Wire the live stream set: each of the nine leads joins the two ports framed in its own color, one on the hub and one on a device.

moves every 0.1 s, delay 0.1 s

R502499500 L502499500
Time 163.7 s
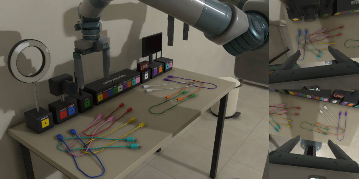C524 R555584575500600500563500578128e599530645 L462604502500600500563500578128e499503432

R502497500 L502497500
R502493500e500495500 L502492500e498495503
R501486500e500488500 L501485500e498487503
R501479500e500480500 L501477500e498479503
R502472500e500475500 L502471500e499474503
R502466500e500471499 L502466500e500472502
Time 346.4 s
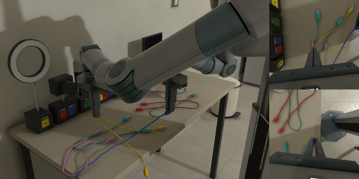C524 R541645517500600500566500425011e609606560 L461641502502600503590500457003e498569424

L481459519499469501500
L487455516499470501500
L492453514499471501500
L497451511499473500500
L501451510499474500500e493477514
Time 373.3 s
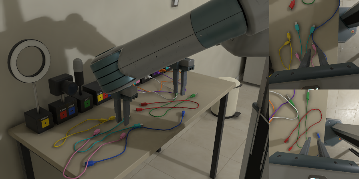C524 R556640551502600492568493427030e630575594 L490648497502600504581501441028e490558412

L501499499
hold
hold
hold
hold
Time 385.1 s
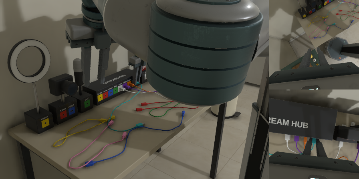C524 R504657623487598512565499576018e580539625 L475568416485594531590500545028e518518318

R499500501500500501510
R500498500500500501509
R501495499
R503489497
R504481497
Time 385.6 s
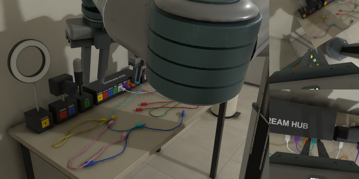C524 R504656623486598512565500576027e581539625 L475568417485594530589500545028e518518318

R504475495
R501472484500502500500
R497473471500506499500
R490481451499512499500
R484489436499519499500
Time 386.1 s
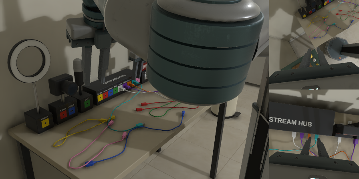C524 R504647617487598513567499574027e581532627 L475568416485594530590500545028e518518318

R479497424498525499500
R476500420498530499500
R475501418497534499500
R476502417497536499500
R476502417497538499500e457568448
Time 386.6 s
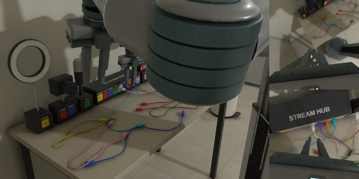C524 R494646586494599513591500542027e573555618 L475568416485594530590500545028e518518318

R476502417497538500500e455563443
R476502417497538500500e456557438
R476502416497537500500e457553433
R476502417498534501500e459546430
R477503420498530501500e462539430
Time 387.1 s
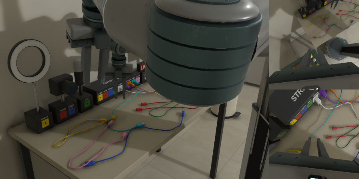C524 R483647551501599510599500488027e555582594 L475568416485594530590500545028e518517318

R479506428498525501500e468531436
R483509439499519501500
R488514458499512501500
R493516474
R497513489
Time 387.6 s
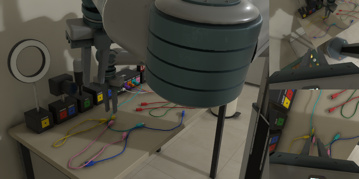C524 R475651525503600508591500459027e543595569 L475568416485594531590500545028e518518318

hold
hold
R501500500
hold
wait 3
R501499501
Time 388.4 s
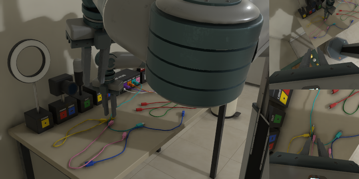C524 R475654523503600507591501458027e543596566 L475568416485594531590500545028e518518318

R500500502
hold
hold
R501499500
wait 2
R498501493500501500497
R495503487
